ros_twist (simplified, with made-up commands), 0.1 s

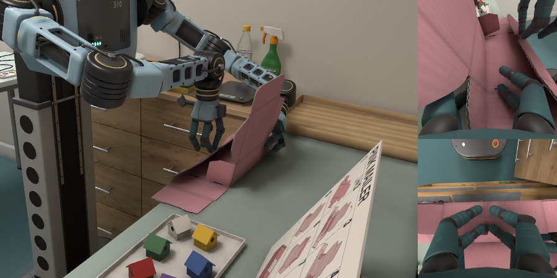R 402 56 848, 5 0 -100, 1 100 0, 11, tips 19 -16 130, 19 11 128, -19 10 127, -19 -11 127. L 511 166 834, 4 -87 -49, -99 3 -15, 38, tips 19 27 131, 19 -27 131, -19 -27 131, -19 26 131. Base. Camera 903 -867 1313, -44 81 -39, 87 49 5

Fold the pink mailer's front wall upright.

right_twist: {linear: {x: -0.001, y: -0.009, z: 0.001}, angular: {x: 0.00, y: 0.00, z: 0.00}}
right_gripper: {position: 0.000}
right_thumb: {thumb_x: 0.000, thumb_y: 0.100, thumb_z: -0.090}
right_index: {index_x: 0.000, index_y: -0.121, index_z: -0.146}
right_middle: {middle_x: 0.000, middle_y: -0.122, middle_z: -0.137}
right_ring: {ring_x: 0.000, ring_y: 0.121, ring_z: -0.147}
left_twist: {linear: {x: 0.000, y: 0.000, z: 0.000}, angular: {x: 0.00, y: 0.00, z: 0.00}}
left_gripper: {position: 0.023}
left_thumb: {thumb_x: 0.000, thumb_y: 0.000, thumb_z: 0.000}
left_index: {index_x: 0.000, index_y: 0.000, index_z: 0.000}
left_middle: {middle_x: 0.000, middle_y: 0.000, middle_z: 0.000}
left_ring: {ring_x: 0.000, ring_y: 0.000, ring_z: 0.000}
cmd_vel: {linear: {x: 0.000, y: 0.000}, angular: {z: 0.00}}
